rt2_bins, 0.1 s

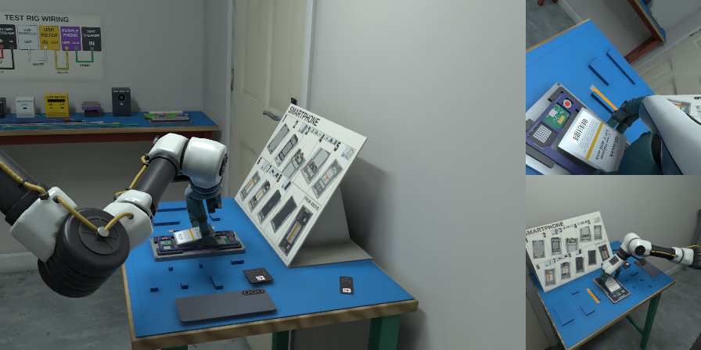R 493 -386 39, 16 -9 -98, 76 64 7, 54, tips 15 12 124, 24 82 125, 6 82 125, -10 43 56, -22 42 51. Base. Camera -438 -890 480, 89 35 -28, 38 -92 4

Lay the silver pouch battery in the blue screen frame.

0 127 128 128 128 128 128 149 128 128 128 128 128 128 128 128 128 128 128 128 128 128 128 128 128 128
